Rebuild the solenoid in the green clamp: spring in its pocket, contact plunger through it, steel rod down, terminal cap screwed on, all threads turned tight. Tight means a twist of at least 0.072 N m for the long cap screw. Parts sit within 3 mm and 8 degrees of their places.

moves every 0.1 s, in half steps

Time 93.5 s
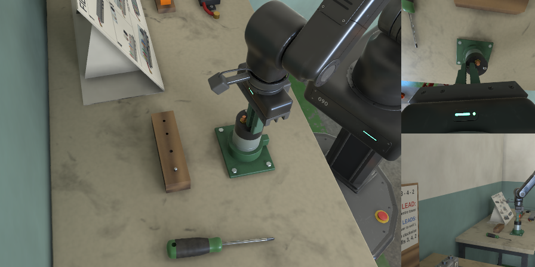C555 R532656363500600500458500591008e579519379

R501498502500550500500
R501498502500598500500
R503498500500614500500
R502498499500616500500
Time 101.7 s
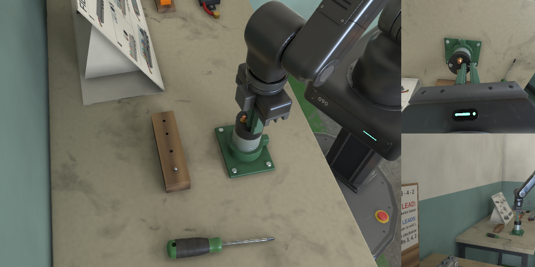C555 R532656363500600500530500405008e579519379

R500498500498616501500
R500498500501618502500
R500498500500618500500
R500498500498616501500
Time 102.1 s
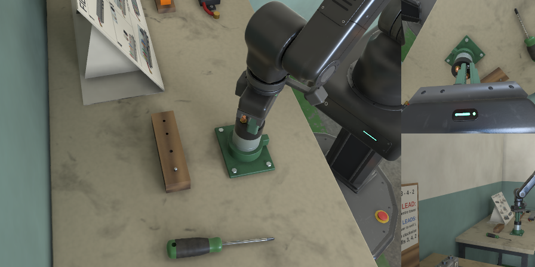C555 R532656363500600500444500417008e579519379

R500498500498616501500
R500498500500616500500
R500498500500618500500
R500498500501618502500
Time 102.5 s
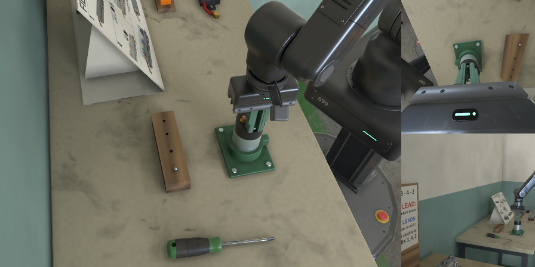C555 R532656363500600500400500491008e579519379

R500498500501616502500
R500498500500608500510
R500498500498568501504
hold
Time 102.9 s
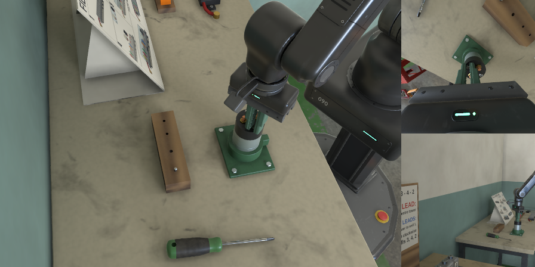C555 R532656363501600500418500558008e579519379

hold
R501500502500500500500
hold
hold
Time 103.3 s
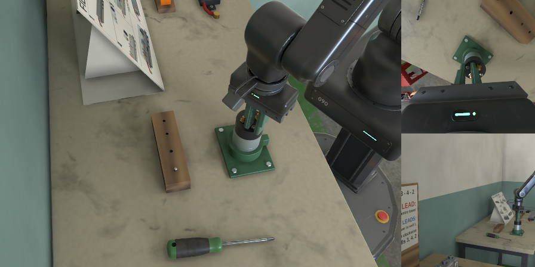C555 R532656363500600500421500561012e579519379

hold
hold
R503494500500450500500
R503492500500400500500
R500494500500384500500
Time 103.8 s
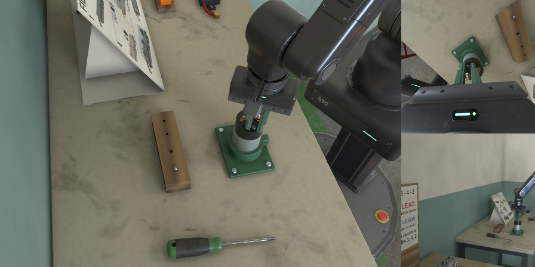C555 R532655363500600500402500517012e579519379

R500498500500384500500
R501500502500384500500
R503500500500384500500
R501498502500384500500
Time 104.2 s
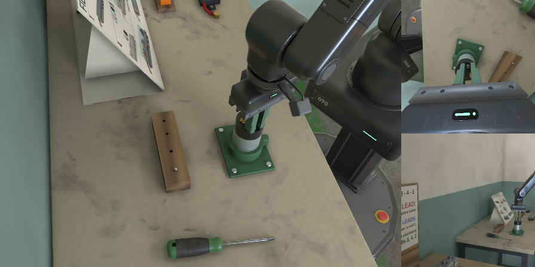C555 R532655363500600500424500435012e579519379

R501498502500382500500
R500500500500382500500
R502500499500384500500
R503498500500384500500
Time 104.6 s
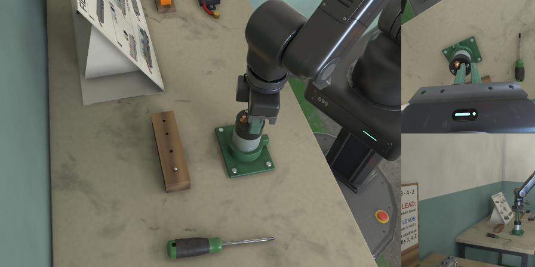C555 R532655363500600500492500400012e579519379

R501498502500382500500
R501500502500382500500
R501500502500384500500
R501500502500384500500
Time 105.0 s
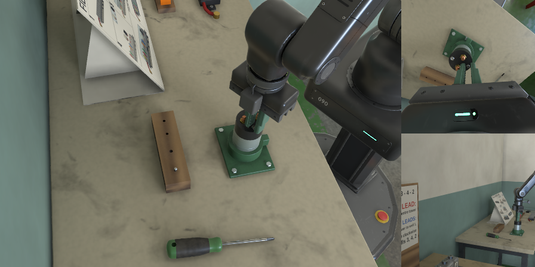C555 R532655363500600500573499432012e579519380

R500498500500384500500
R500498500500384500500
R501500502500382500500
R501500502500382500500
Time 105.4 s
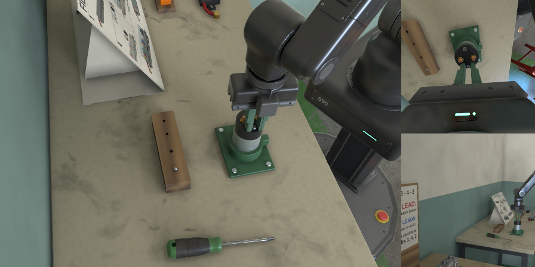C555 R532655363501600500599499514012e579519379

R503498500500384500500
R503498500498384501500
R501500502498382501500
R500500500500384500500
